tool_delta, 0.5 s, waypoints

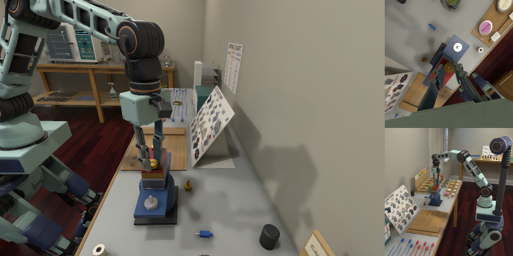R -95 293 370, 0 100 -1, -62 -1 -79, 27. Base. Camera 514, 2 47 88, 100 -3 0

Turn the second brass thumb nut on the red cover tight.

R498500499499500629491 B500500500
